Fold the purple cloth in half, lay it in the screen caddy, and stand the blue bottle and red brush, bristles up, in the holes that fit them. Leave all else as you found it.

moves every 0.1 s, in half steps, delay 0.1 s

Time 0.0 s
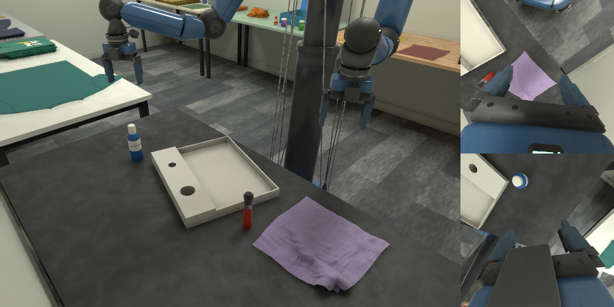C534 R412601506500600500401500517094e486558532 L576602434500600500599500483094e619564499

hold
B502502497
B506505490
B513511481
B520516473
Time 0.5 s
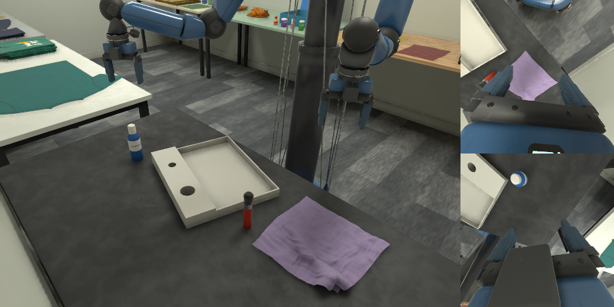C534 R412601509500600500402500520094e487558532 L574601432500600500598500480094e618564495

B525520465
R504498493 B529523458
B533526454
B535527451
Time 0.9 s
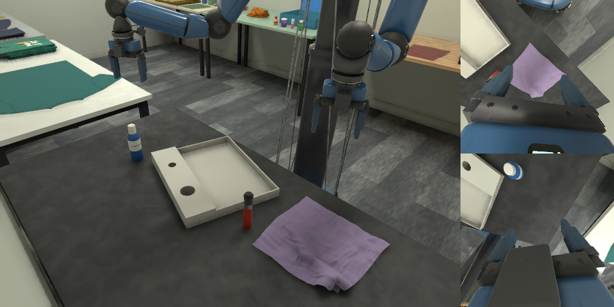C534 R415600517500600500405500531094e492558531 L566602420500600500595500468094e618564477

B534526451
B533525452
B531524455
L500498502 B528522459
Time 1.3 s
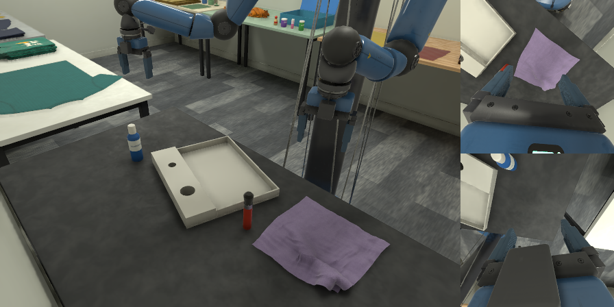C534 R419600526500600500411500545094e497558529 L554602408500600500589500455094e614564457

B523518466
B518514474
B512510483
B505505492
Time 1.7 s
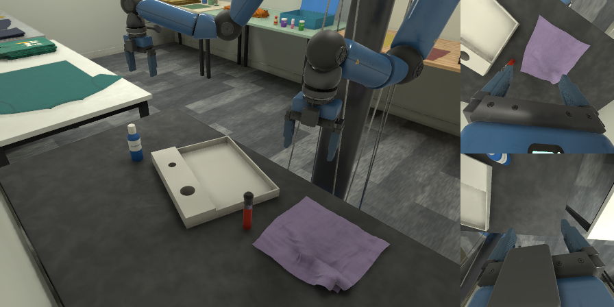C534 R421600530500600500415500552094e500558527 L547602402500600500585500448094e610564446

hold
hold
hold
hold
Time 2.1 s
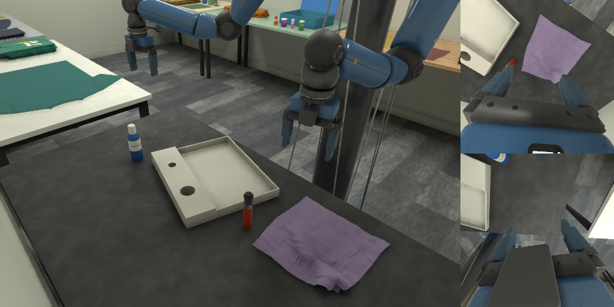C534 R422601532500600500415500553094e500558528 L547601403500600500585500447094e610564446

hold
hold
R500506498e500508500 L500508498e500508500
R500522502e500524500 L500522502e500524500
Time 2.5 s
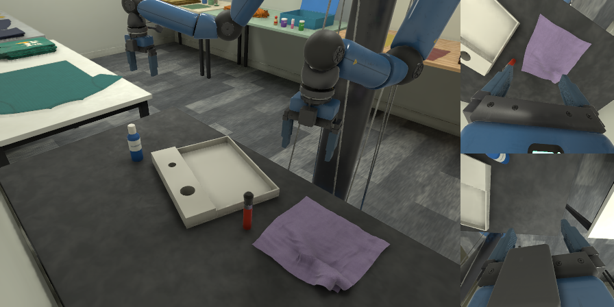C534 R421601531500600500415500553094e500558527 L547602402500600500585500447094e610565446

R501538502e500538500 L501536502e500538500
R500546502e500542500 L500544502e500542500
R500544500e500542500 L500544500e500542500
R500534500e500540500 L500536500e498540500
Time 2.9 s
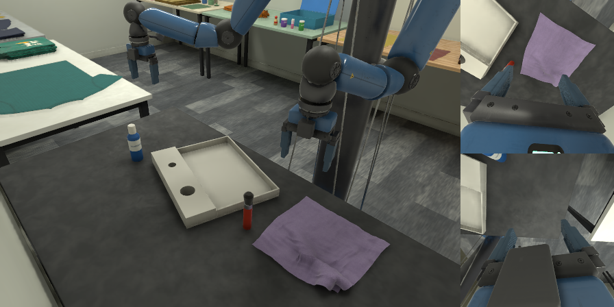C534 R421611532500600500415500553094e500567527 L547612403500600500585500447094e610574446

R500518498e500526500 L500518498e498526500
R500504500
hold
hold
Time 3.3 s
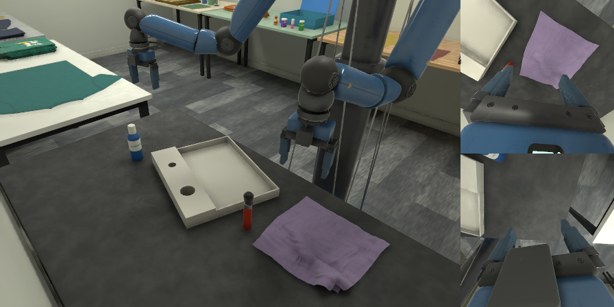C534 R421613531500600500415500553094e500570527 L547614402500600500585500447094e610577446

hold
R502502499500500500460 L500502500500500500460
R511504488500496500460 L503504497500504500460
R524506475500492500460 L508506494500510500460
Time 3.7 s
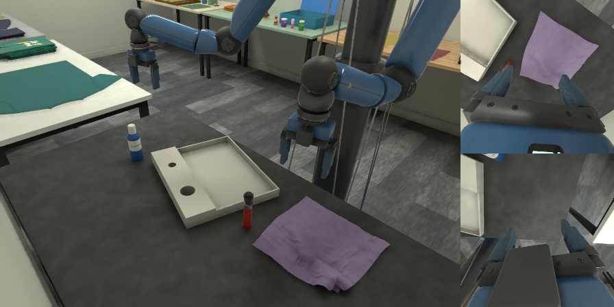C534 R422613531500600500414500552094e501571527 L547614402500600500584500446094e610577446

R543510457500488500500 L513512491500518500500
R559516442500482500460 L516516485500524500460
R570518432500478500467 L519518482500528500500
R571520428500478500500 L519518482500530500500
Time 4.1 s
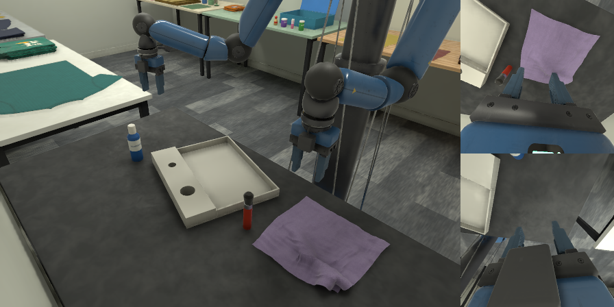C534 R434617519500600500408500540054e512577523 L550618399500600500574500433040e612577446

R571522428500478500500 L519520482500530500500
R573522429498478500500 L519520480500532500500
R573520429499478498500 L521520480500532500500
R573520429500476498500 L519518482500532500500
